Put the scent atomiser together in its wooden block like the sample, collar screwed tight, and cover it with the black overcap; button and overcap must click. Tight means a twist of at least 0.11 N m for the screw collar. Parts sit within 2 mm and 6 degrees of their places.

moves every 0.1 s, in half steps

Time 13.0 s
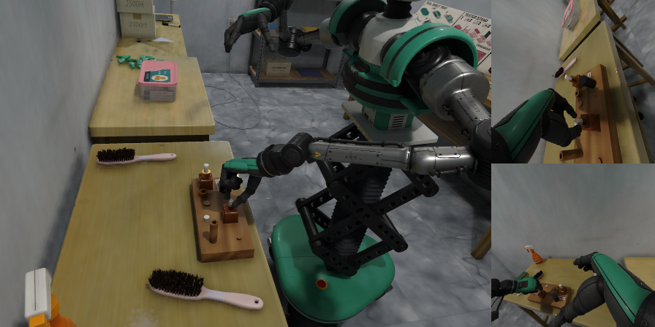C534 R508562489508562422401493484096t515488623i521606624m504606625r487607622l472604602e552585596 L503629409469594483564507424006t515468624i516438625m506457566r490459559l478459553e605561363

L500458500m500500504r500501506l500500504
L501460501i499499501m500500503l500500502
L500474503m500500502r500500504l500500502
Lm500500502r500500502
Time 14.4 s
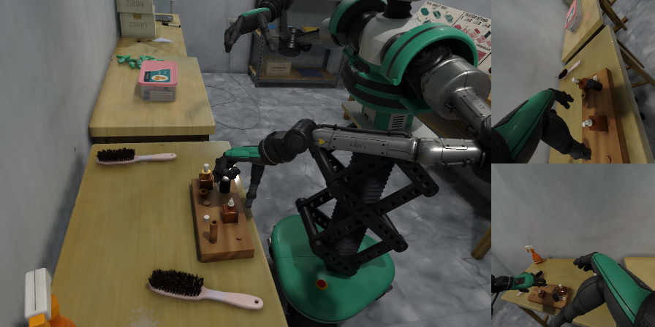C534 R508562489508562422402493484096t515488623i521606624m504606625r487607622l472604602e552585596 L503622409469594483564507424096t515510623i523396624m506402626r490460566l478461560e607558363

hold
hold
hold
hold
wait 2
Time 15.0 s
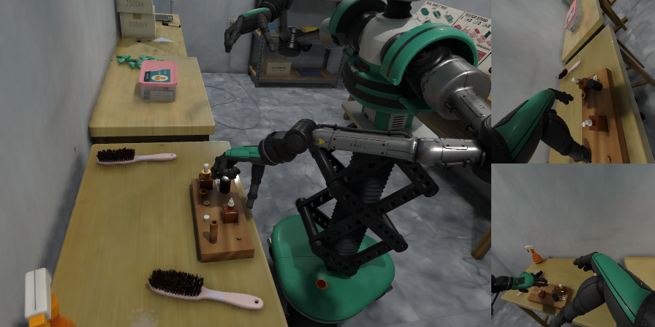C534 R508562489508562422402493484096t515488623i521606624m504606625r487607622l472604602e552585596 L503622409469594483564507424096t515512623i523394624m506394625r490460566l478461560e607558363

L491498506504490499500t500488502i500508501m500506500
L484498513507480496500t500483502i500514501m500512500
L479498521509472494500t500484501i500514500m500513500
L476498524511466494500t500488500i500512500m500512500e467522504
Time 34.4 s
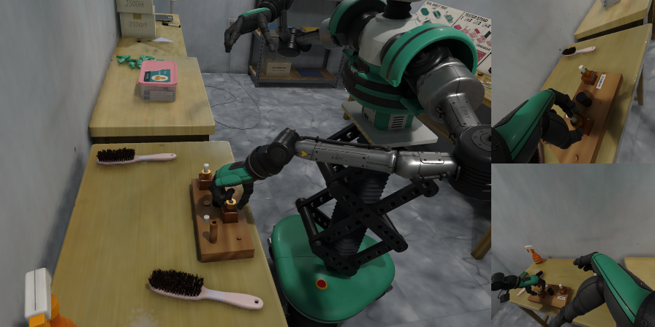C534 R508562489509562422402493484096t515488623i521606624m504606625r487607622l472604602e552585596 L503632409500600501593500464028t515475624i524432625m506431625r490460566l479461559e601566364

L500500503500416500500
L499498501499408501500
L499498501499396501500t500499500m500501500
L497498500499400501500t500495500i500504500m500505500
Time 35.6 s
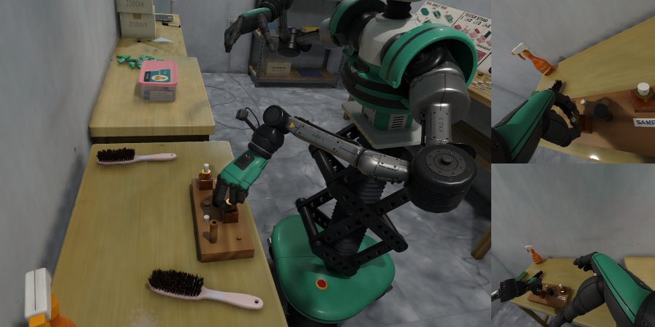C534 R508562489508562422401493484096t515488623i521606624m504606625r487607622l472604602e552585596 L503632409501600501579499561017t515468624i523437625m506437625r490460563l479461557e590579369

L501500499500576500500r500500497
L501500499500598500500t500492498r500500497l500500498
L501500499501602501500t499490498i499505499m500505499r500500497l500500498
L501500499503594500500t499489497m500506498l500500498
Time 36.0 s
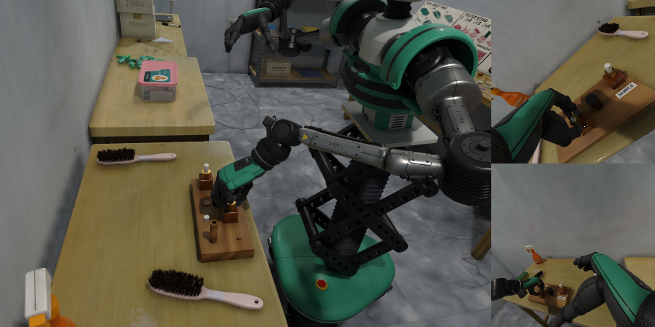C534 R508562489508562422402493484096t515488623i521606624m504606625r487607622l472604602e552585596 L503632409501600501600499503016t516468624i524437625m506437625r490460560l479460554e600569365

L500500500503586500500r500499497l500499498
L499500499501584501500i499506498l500499498
L499500499501582501500
L499500499501584501500r499499499l500499499
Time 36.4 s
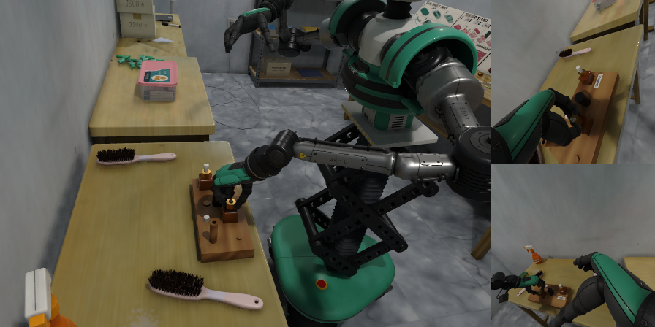C534 R508562489508562422401493484096t515488623i521606624m504606625r487607622l472604602e552585596 L503632408500600501584500446015t516468624i524438625m506437625r490459557l479459552e600567365

L499500501501592501500
L499500501501600501500
L499500501500608500500i499505498r500499499
L499502501500610500500t499491498i499503499m500504499
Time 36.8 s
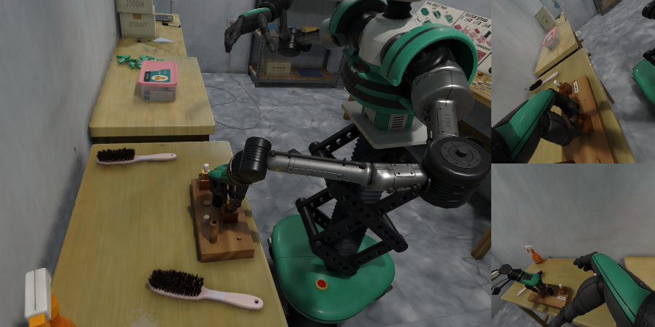C534 R508562489508562422401493484096t515488623i521606624m504606625r487607622l472604602e552585596 L503632408499600501530502405015t516468624i524438625m506438625r490458557l478459551e589575369

L499500501501596499500t500497500i500501500m500501500
L500500500500576497500t500501500i500499500m500499500r500501500
L500500500499544499500i500499500m500498500
Lt500502500i500498500m500498500
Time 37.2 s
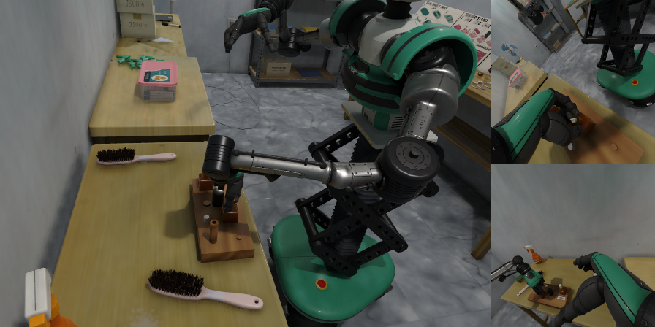C534 R508562489508562422401493484096t515488623i521606624m504606625r487607622l472604602e552585596 L502632408499600503477503403019t516470624i524436625m506437625r490459556l478458551e576580376

Lt500502500i500498500m500497500
Lt500503500i500497500m500497500
hold
Lt499502500i500498500m500498500r500500503l500501501
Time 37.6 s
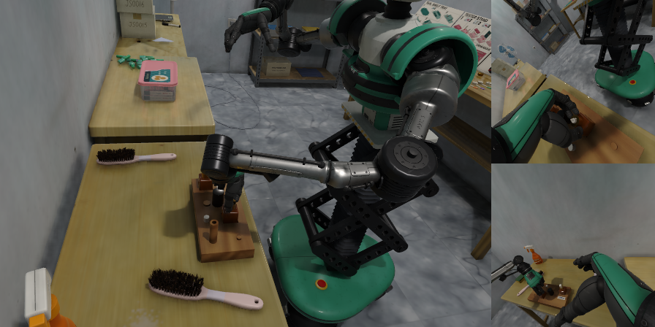C534 R508562489508562422402493484096t515488623i521606624m504606625r487607622l472604602e552585596 L502632408499600502476502403024t516473624i524433625m506433625r490459556l478458551e575580376

L500500500499496499500t499502500m500498500r500501503l500501503
L500500500499474499500i500499500r500501507l500501503e523488486
L501498501499446499500i500499500l501501505
L503498500499418501500l500500503
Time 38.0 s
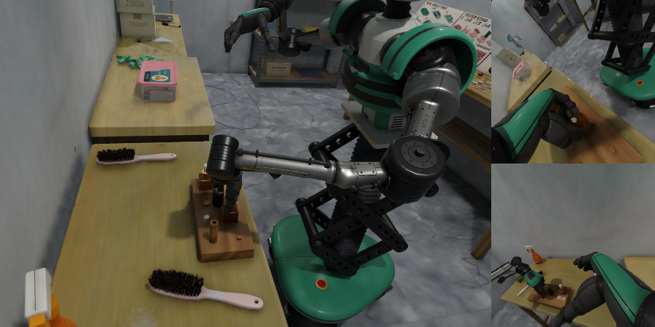C534 R508562489509562422402493484096t515488623i521606624m504606625r487607622l472604602e552585596 L502632408500600501494501400028t515475624i524432625m506431625r490460563l478460555e579578373

L503498500500398503500r500500502l500500503
L503498500501392501500r500500502
L503498500501394501500
L501498501501402501500l501500501
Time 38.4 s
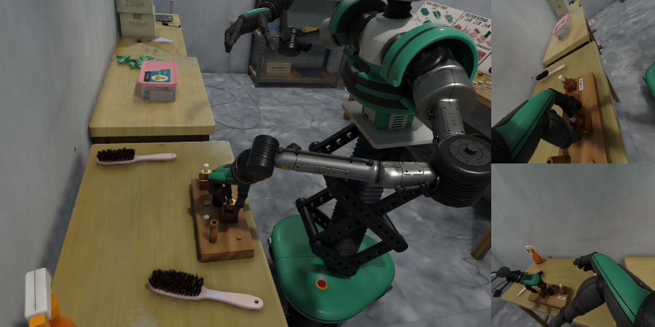C534 R508562489509562422402493484096t515488623i521606624m504606625r487607622l472604602e552585596 L503632408500600500563500422028t515475624i524432625m506431625r490460565l478460558e596571366

L501498501501412501500
L500498503501418501500
L500500503500418503500l500501501
L501500504499416501500
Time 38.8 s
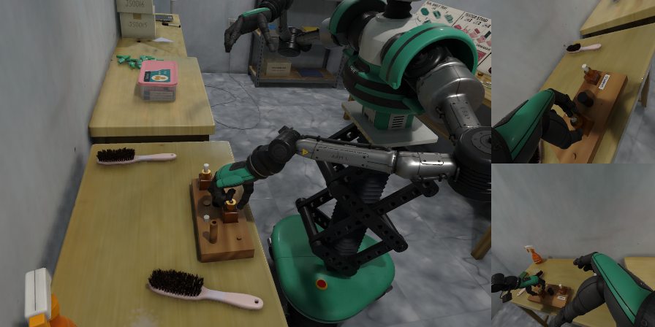C534 R508562489508562422402493484096t515488623i521606624m504606625r487607622l472604602e552585596 L503632409501600501596500472028t515475624i524432625m506431625r490460566l479460559e601567364

L500498503500412500500e490540510
L499498501500400500500
L500500500497396500500t500496500i500503500m500504500
L500498500497410500500t500495500
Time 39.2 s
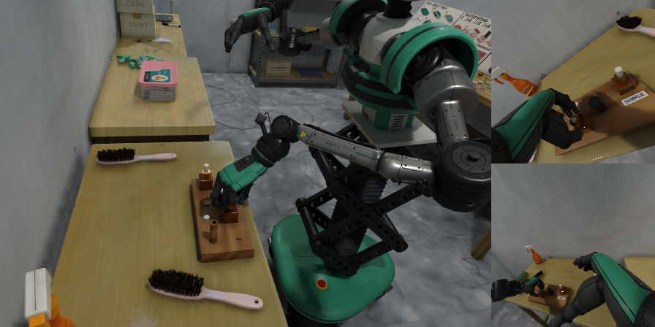C534 R508562489508562422402493484096t515488623i521606624m504606625r487607622l472604602e552585596 L503632409500600502592499539027t515474624i524432625m506432625r490460566l479461559e597577368

L500498500497434500500i500504500m500505500
L500500500499466499500t500496500i500504500m500505500
L501500501499488499500t500496500
Lt500500499i500499500m500501500
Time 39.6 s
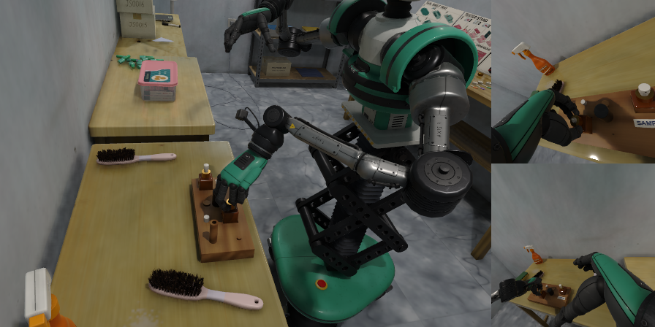C534 R508562489508562422402493484096t515488623i521606624m504606625r487607622l472604602e552585596 L503632409500600502576499565018t515470625i524437625m506437626r490460566l479461559e591584372

Lt500496499i500501500m500502499
L500502500499512499500t501491497i499503499m500504498r500500497l501500497
L500502500500536500500t501488496i499505498m500506497
L501500499500564500500t501489497r500500497
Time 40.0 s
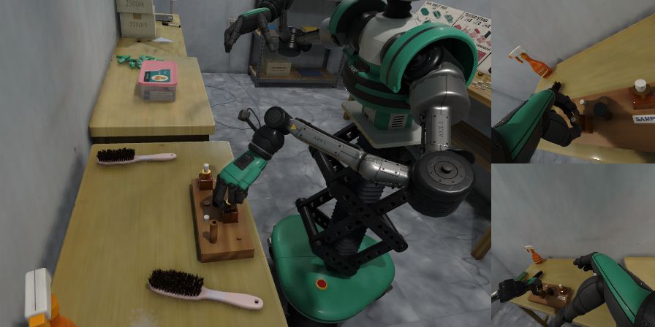C534 R508562489508562422402493484096t515488623i521606624m504606625r487607622l472604602e552585596 L503632409500600501583499556016t516468624i523437625m506437625r490460564l479461557e593582370

L501500499501590499500t500488497i499505499m500507498r500500497l501500498
L500500500501602499500i499506499l501500498
L500500500501598501500r500500497l500500498
L500500500501588501500m499507497r500500497l500500498e514458489
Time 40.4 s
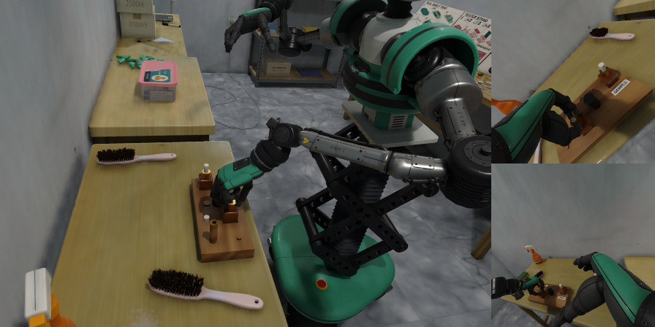C534 R508562489508562422402493484096t515488623i521606624m504606625r487607622l472604602e552585596 L503632409501600500600499493016t515468624i523437625m507437625r490461561l479461555e601571365

L501500499503584500500l500500498
L500500497503584500500
L499502499501586501500r500499498l500499498
L499500499501592501500
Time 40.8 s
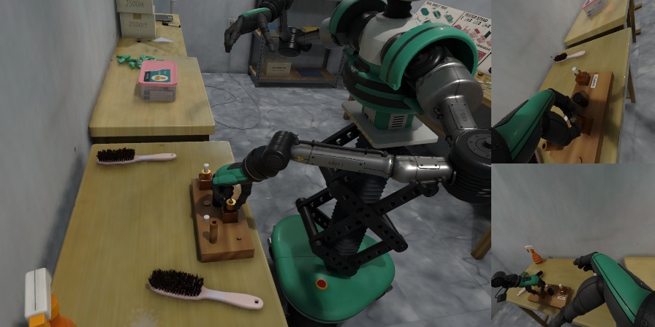C534 R508562489508562422401493484096t515488623i521606624m504606625r487607622l472604602e552585596 L503632408500600500578500438015t515468624i523438625m506438625r491460558l479461553e599569365

L499500501501602499500
L499502501501610499500t500487496r499498499l500499499
L499502501501612499500t500489497i500504499m500505498r499499500
L499502501501600499500t500495499i500502500m500502500r500499500
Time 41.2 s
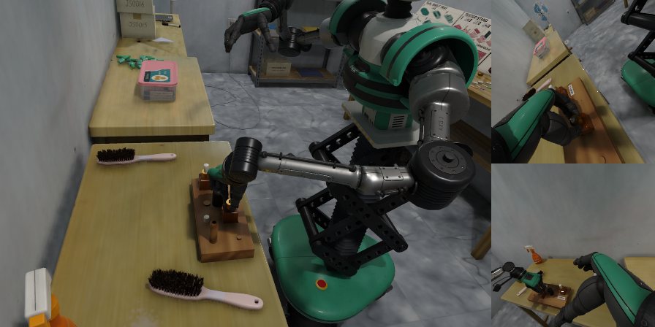C534 R508562489508562422401493484096t515488623i521606624m504606625r487607622l472604602e552585596 L503632408499600501515501401015t515468624i523438625m506438625r490459557l478459551e585579371

L499500501500582497500t500501500i500499500m500499500r501501500l500501501
L500500500499550499500t500501500m500499500
L500502500499522499500t499501500i500498500m500498500r500501500
Lt499501500i500497500m500497500
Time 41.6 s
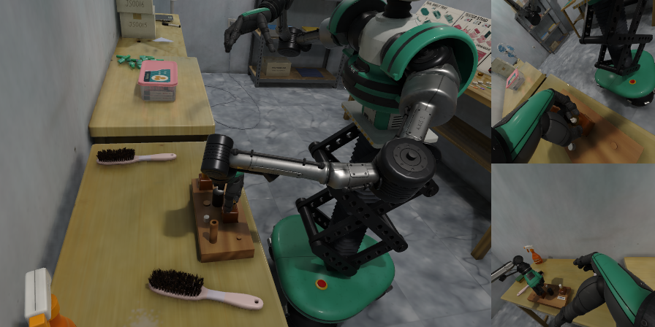C534 R508562489508562422401493484096t515488623i521606624m504606625r487607622l472604602e552585596 L502633408499600502476502403019t516470624i524436625m506436625r491460557l478460552e575581377

L501500501t500504500i500496500m500496500
Li500498500
Lt500503500i500499500m500498500r500500502l501500501
L501498499500498500500i500499500m500499500r500500504l500500503
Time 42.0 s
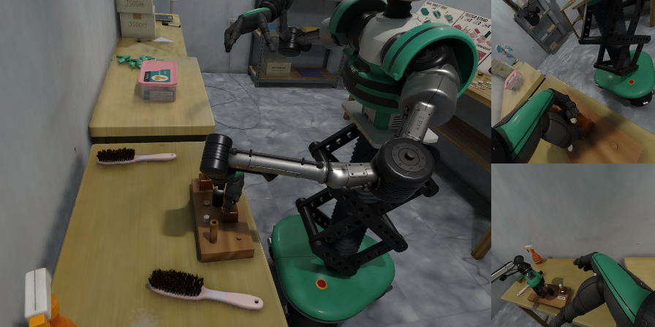C534 R508562489508562422401493484096t515488623i521606624m504606625r487607622l472604602e552585596 L502633408499600502475501403026t516474624i524433625m506433625r491460557l478460552e575582377

L501498499500478500500m500499500r500501504l500501503
L500498500500450500500r499499505l500501505e544488473
L501498501500420500500r500500504
L503498500500400500500m501499500r500499503l501500503
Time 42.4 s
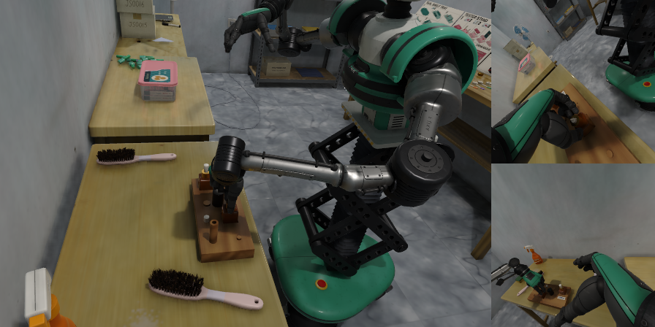C534 R508562489509562422402493484096t515488623i521606624m504606625r487607622l472604602e552585596 L502633408500600501507501400028t516475624i524432625m506432625r490460563l478461557e583579372

L503498500500392500500r500500502l501500502
L501498501500390503500r500500502
L501498501500398503500
L501498501501408501500
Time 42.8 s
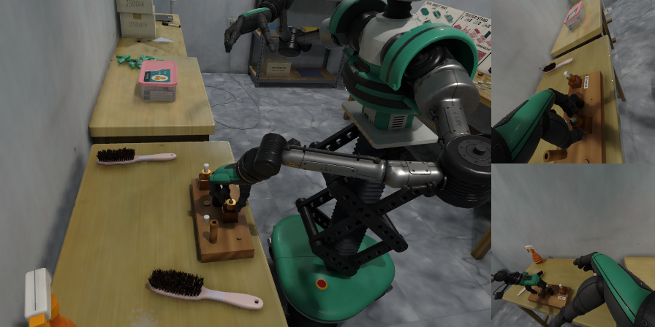C534 R508562489509562422402493484096t515488623i521606624m504606625r487607622l472604602e552585596 L503632408501600500574500433028t516475624i524432625m507431625r490460566l479461559e598571366

L500498503501414501500
L500500503500416503500
L500500503499416501500e504522504
L500500503500412500500
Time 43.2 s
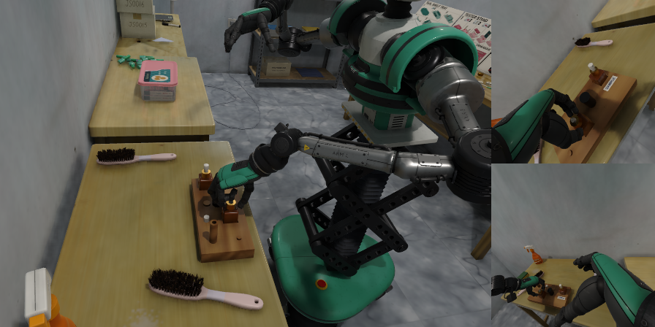C534 R508562489508562422402493484096t515488623i521606624m504606625r487607622l472604602e552585596 L503632409501600501599500487028t515475624i524432625m507431625r490460566l479461559e601569365

L500500500500400500500
L499498499499398501500t500495500i500504500m500504500
L500498500497410500500m500505500
L500500500497432500500t499495500i500504500
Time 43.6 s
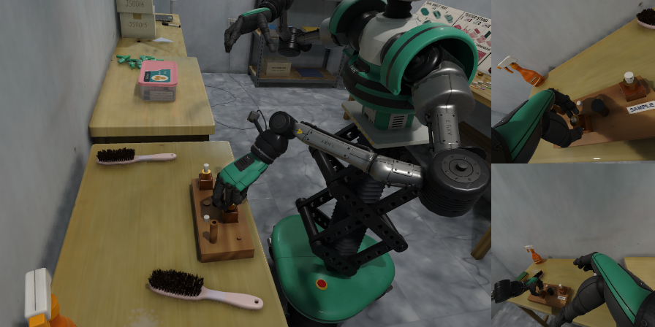C534 R508562489508562422401493484096t515488623i521606624m504606625r487607622l472604602e552585596 L503632409500600502586499552022t516471624i524435625m507434625r490460566l479461559e595582370

L501502501497464497500t499496500i500505500m500505500
L501500501t500498500i500501500m500501500
Lt501493498i499503499m499503499r500500498l500499499
L500500500500500500500t502488496i499504498m499505497r500500497l500500497
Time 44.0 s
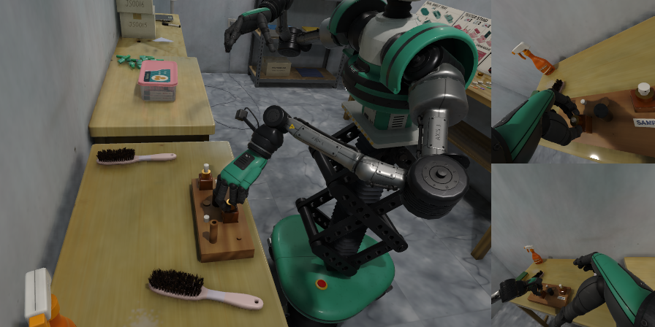C534 R508562489508562422402493484096t515488623i521606624m504606625r487607622l472604602e552585596 L503632409501600501576499565018t515469625i524437625m506436625r490460566l479461559e591586373

L500500500t501487496i499506498m499506497
Lt501487496i499507498m500507497r500500497l501500497
Lm500507498r500500497
L501500499500510500500l501499498
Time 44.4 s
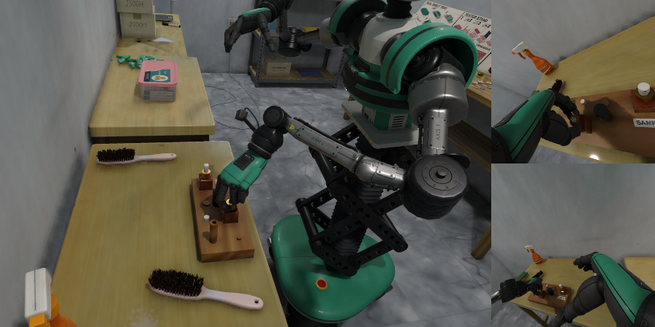C534 R508562489508562422401493484096t515488623i521606624m504606625r487607622l472604602e552585596 L503632409500600501576499565015t515467624i523437625m506437625r491460562l479461555e591586373

L500500500500536500500r500500497l500500498
L500500500500564500500
L500500500500590500500r500499497l500500498
L501500499501602499500
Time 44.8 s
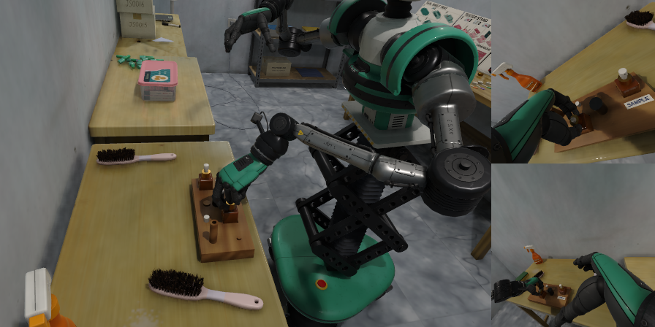C534 R508562489508562422402493484096t515488623i521606624m504606625r487607622l472604602e552585596 L503632409501600501596499529015t516467624i523438625m506437625r491460559l479461553e598578368

L501500499503600500500
L501500499501592501500t500488496r499499499l500499499
L499500499501586501500
L499500499503584500500
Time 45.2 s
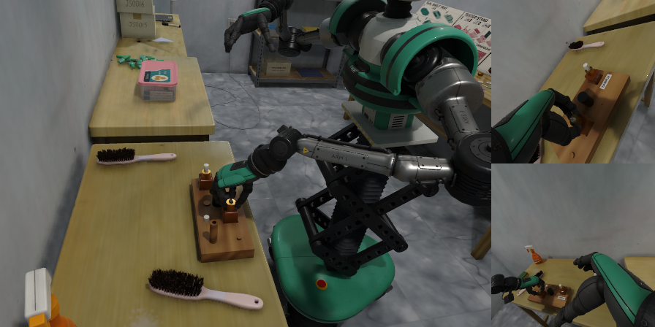C534 R508562489508562422401493484096t515488623i521606624m504606625r487607622l472604602e552585596 L503632409500600500593500463015t516467624i523437625m506437625r490459557l479460552e602570365

L499500499503586500500t499488496r500499499l500499499
L500500500501592501500e460532514
L499500501501600501500
L499500501501606499500
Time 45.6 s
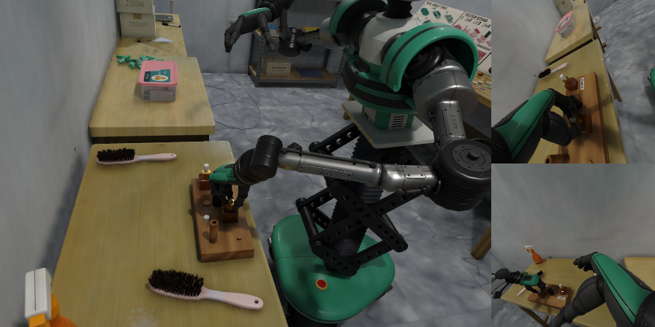C534 R508562489508562422402493484096t515488623i521606624m504606625r487607622l472604602e552585596 L503632408499600501551501414015t515468624i523438625m506438625r490458556l478459551e594576368

L499502501501610499500t499489497i500505499m500505498
L499502501500600497500t500495499i500502500m500502500
L500500500499582499500t500501500i500499500m500499500
L500500500499550499500
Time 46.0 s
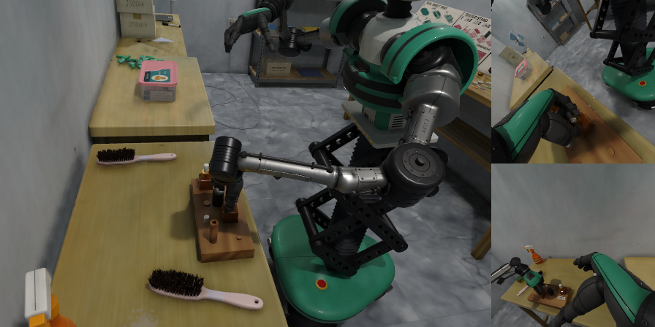C534 R508562489508562422401493484096t515488623i521606624m504606625r487607622l472604602e552585596 L502633408499600502485502401017t516469624i524437625m506437625r490458556l478459551e578583376

L501500501499522499500t499501500i500498500m500498500
Lt500502500i500497500m500497500
L500500500t500503500i500496500m500496500
L500500500t500503500i500498500
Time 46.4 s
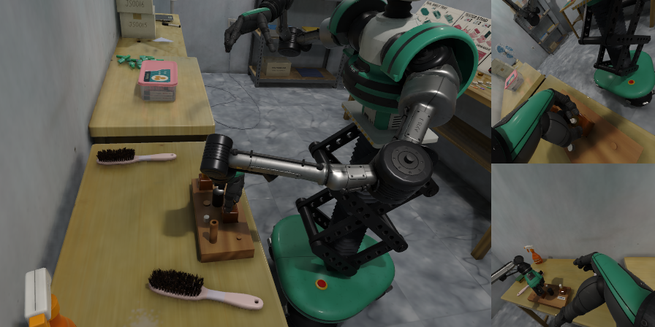C534 R508562489508562422402493484096t515488623i521606624m504606625r487607622l472604602e552585596 L503633408499600502475502403023t516472624i524434625m506434625r490458556l478459551e575583378

Li500499500m500498500r500501502l500501501
L500500500500498500500t500502500i500499500r500503503l501502503
L500500500500478500500m500499500r500501506l500502505e518492485
L500498500500450500500i500499500r500501504
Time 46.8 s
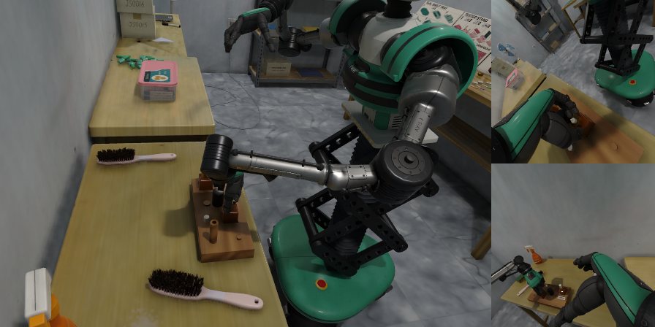C534 R508562489508562422401493484096t515488623i521606624m504606625r487607622l472604602e552585596 L502633408499600502481502402027t515474624i524432625m506432625r490460560l479461554e576583377

L501498499500420500500i500499500r500500503l500500502
L503498500500400500500r500500502l501500502
L503498500499392501500r500500502
L503498500500390503500r500500502
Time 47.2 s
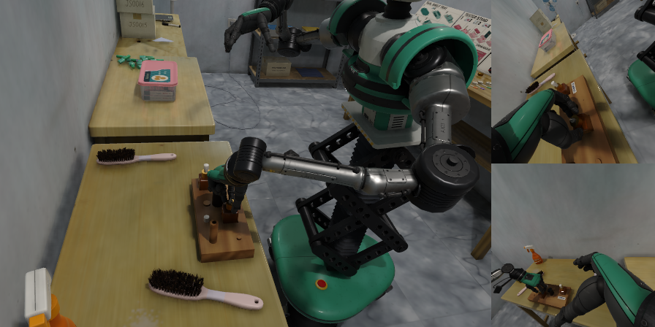C534 R508562489509562422402493484096t515488623i521606624m504606625r487607622l472604602e552585596 L503633408500600500544500410028t515475624i524431625m506432625r490460563l479461557e592578369

L501498501500398503500r500500502l500500502
L501498501501408501500r500500502
L500498503501414501500l500500502
L501500504501414501500e516500499
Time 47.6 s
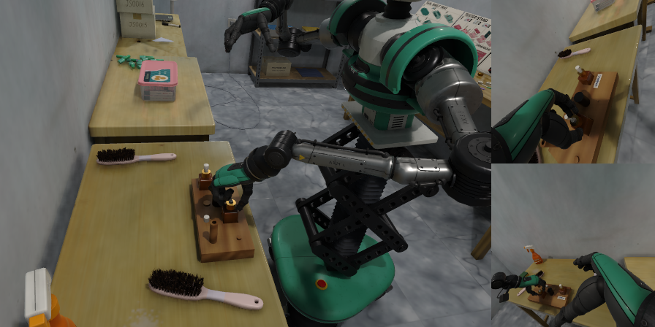C534 R508562489509562422402493484096t515488623i521606624m504606625r487607622l472604602e552585596 L503633408501600501591500458028t515475624i524431625m506432625r490460566l479461559e601570365

L501498504500412503500e506530509
L500500503499404501500
L499498499497394500500
L499500499497398500500t500495500i500504500m500504500
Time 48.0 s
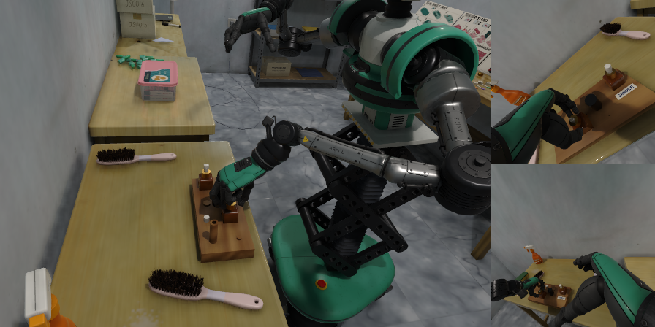C534 R509562489508562422402493484096t515488623i521606624m504606625r487607622l472604602e552585596 L503633409501600502597499525028t515475624i524431625m506432625r490460566l479461560e600579368

L500498500497412500500
L500500500499440499500i500504500m500504500
L500500500499470499500t500496500i500504500m500504500
Li500504500m501500500
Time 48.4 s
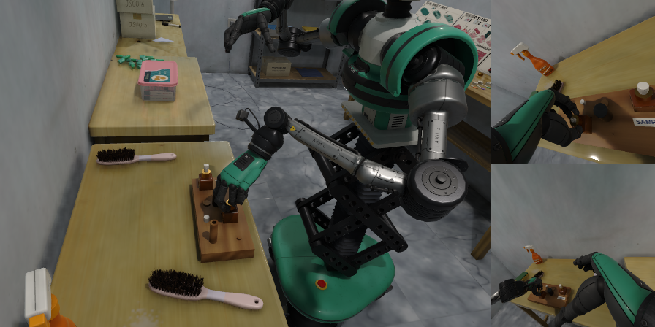C534 R508562489508562422401493484096t515488623i521606624m504606625r487607622l472604602e552585596 L503632409500600502577499564019t515470624i524436625m506436625r490460566l479461560e593590374

Lt500497499i500501500m500502499l500500499
L501500501t500492497i499502499m500504498r500500497l500500497
Ll501500497
L500500500500516500500t500492498i499505499m500506499r500500497
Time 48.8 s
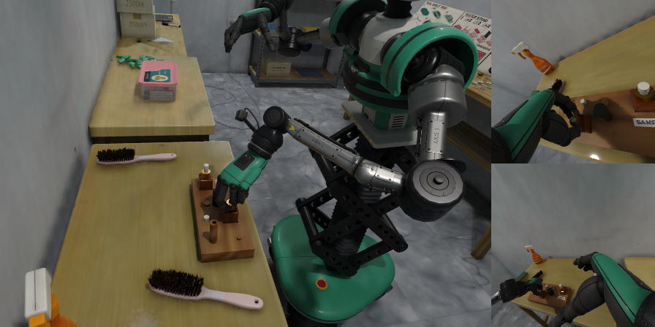C534 R508562489508562422402493484096t515488623i521606624m504606625r487607622l472604602e552585596 L503633409501600501576499565017t515468624i523436625m506436625r490460564l479461557e592590375

L500500500500542500500m500506498r500500497l501499497
L501500499500570500500
L503500500500594500500t501491498r500500497
L503500500503602500500t501489497i500504498r500500497l500500498
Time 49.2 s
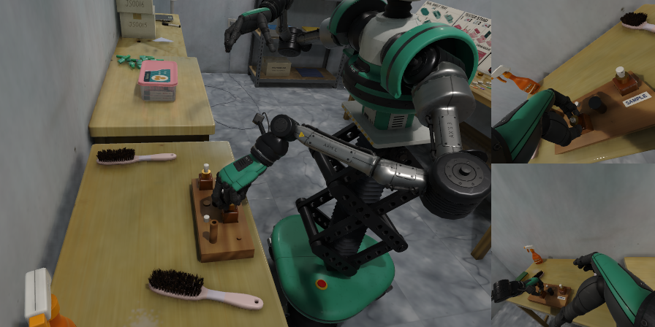C534 R508562489508562422402493484096t515488623i521606624m504606625r487607622l472604602e552585596 L503633409501600500597499525016t516468624i523438625m506437625r490460560l479460554e599580368

L500500500503598500500t501488497i499505498m500506498l500500498e523430475
L499500499503590500500t500488496i499506498r500499498l500500498
L500500497501588501500m500507498l500499498
L499500499501586501500r499499499
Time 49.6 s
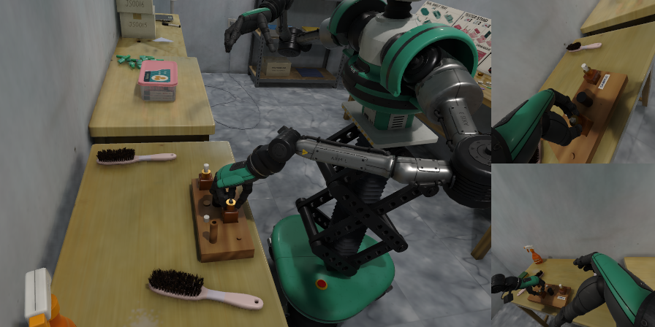C534 R508562489508562422401493484096t515488623i521606624m504606625r487607622l472604602e552585596 L503633409501600500591500459015t516468624i523438625m506437625r491459558l479460552e602571365

L499500499501590501500r499499499
L497500500503596500500
L499500501501602499500
L499502501501608499500r500499499l500499500
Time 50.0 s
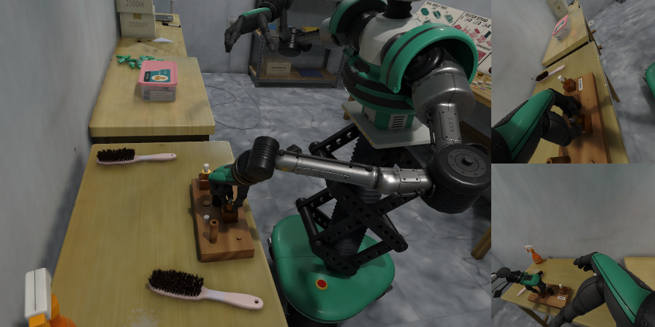C534 R508562489508562422401493484096t515488623i521606624m504606625r487607622l472604602e552585596 L503633408499600501546501411015t516468624i523438625m506437625r490459557l478459551e593579369

L500502500501608499500t500491497i500503499m500504498
L500500500500596497500t500497500i500501500m500501500l501500500
L500500500499574499500t500501500i500499500m500499500r500501501l500501500
L500500500499540499500t500501500i500499500m500498500
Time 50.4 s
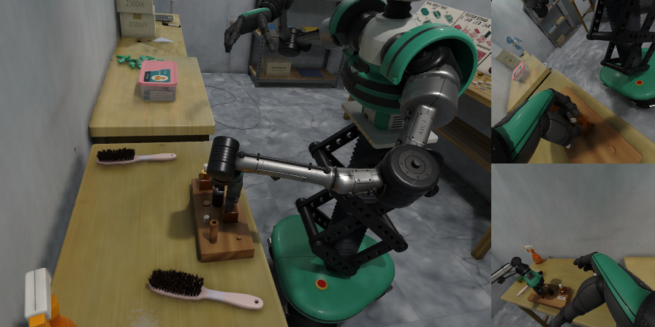C534 R508562489508562422401493484096t515488623i521606624m504606625r487607622l472604602e552585596 L502633408499600502482502402017t517470624i524437625m506437625r490458557l478459551e577584377

L500500500499514499500t499502500i500498500m500498500
L500500500t499502500i500497500m500497500
Lt499503500i500496500m500497500
L501500501499500499500i500498500m500497500
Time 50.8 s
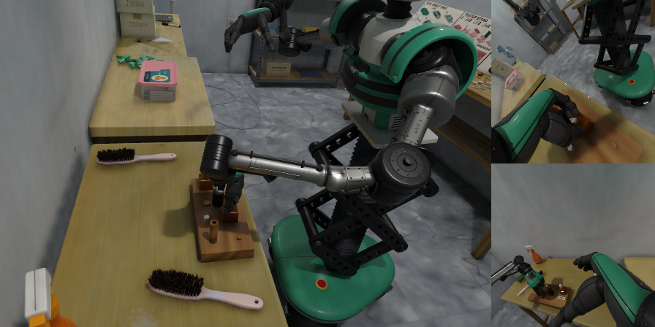C534 R508562489508562422402493484096t515488623i521606624m504606625r487607622l472604602e552585596 L502633408499600502476502403023t516472624i524434625m507433625r490459557l478459551e575585378

Lt500502500i500498500r500500503l501501502
L500500500500494500500t499502500r500501504l501501505
L501498499500470500500m500499500
L501498499500442500500i500499500r500500502e552490471
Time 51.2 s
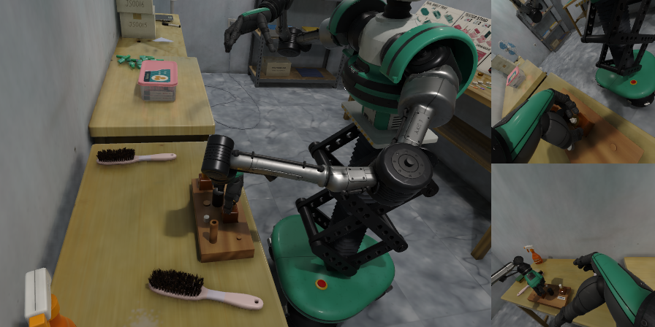C534 R508562489509562422401493484096t515488623i521606624m504606625r487607622l472604602e552585596 L502633408500600501484501401028t515475624i524432625m507432625r490460561l479460555e577585377

L503498500500414500500r500500502l500500502
L501498501500396503500r500500502
L501498501500390503500r500500502l500500502
L501498501501392501500r500500502
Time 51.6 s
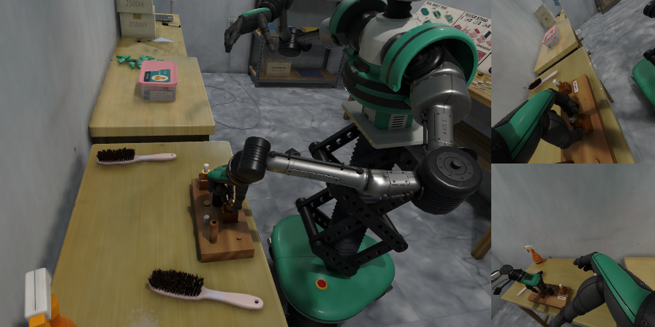C534 R508562489509562422402493484096t515488623i521606624m504606625r487607622l472604602e552585596 L503633408500600500550500413029t515475624i524431625m507431625r490460563l478460557e594579369

L500498503501400501500r500500502l500500502
L500498503501408501500r500500502
L501500504501412501500e525500497
L501500504499410501500e520538509
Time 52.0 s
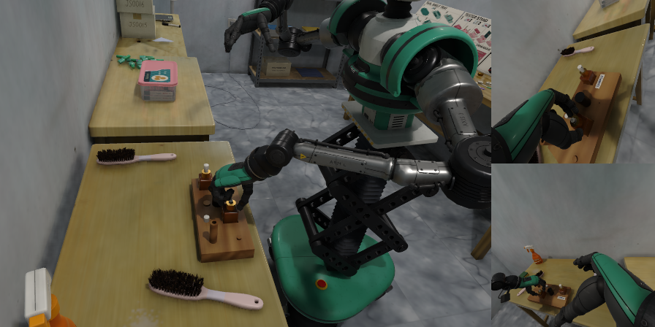C534 R508562489508562422402493484096t515488623i521606624m504606625r487607622l472604602e552585596 L503633409501600501593500464029t515475624i524431625m507431625r490460566l478460559e602573366

L500502503499406501500l501501500
L497496500499396501500
L500498500499392501500t500498500i500502500m500503500
L500500500497404500500t500495500i500504500m500505500
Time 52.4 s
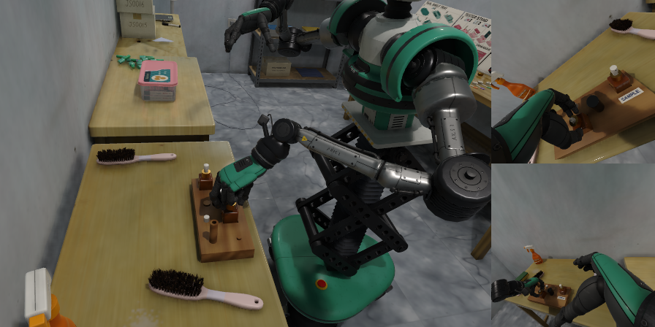C534 R508562489508562422402493484096t515488623i521606624m504606625r487607622l472604602e552585596 L503633409500600502594499534028t515475624i524432625m507432625r490460566l479461559e600586371

L500500500499424499500m500505500
L500500500499456499500t500496500i500504500m500505500
L501500501t500496500i500504500m499500500
Lt500499500i500502500m500501500
